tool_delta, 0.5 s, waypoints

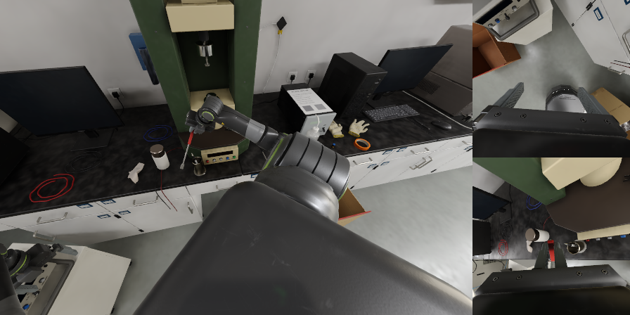R -192 484 553, -53 77 35, 85 51 14, 11. L -618 663 47, 0 100 0, 55 0 84, 110. Camera 786, 0 78 63, 100 0 0

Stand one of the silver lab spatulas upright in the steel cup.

R493481497509507460489 L500500500500500500500
